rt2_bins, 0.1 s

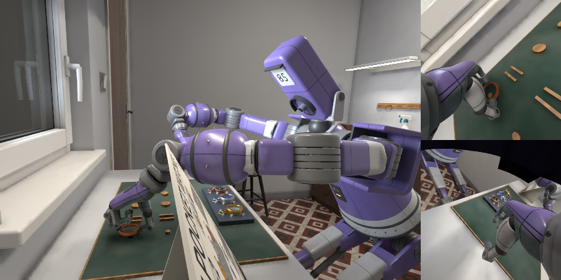R 542 -280 861, 0 0 -100, -34 94 1, 34, tips 15 13 110, 16 81 110, 7 43 74, -10 40 66. L 740 139 798, 0 0 -100, -97 25 0, 27, tips 16 -18 107, 16 -76 108, 6 -45 65, -10 -43 58. Base. Camera 675 716 1114, -21 -96 -15, -98 21 3

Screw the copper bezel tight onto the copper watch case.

0 128 128 128 128 128 128 165 128 128 128 128 128 128 128 128 128 128 128 128 115 118 134 128 128 141 223 128 128 128 128 128 128 128 128 128 128 128 128 128 128 128
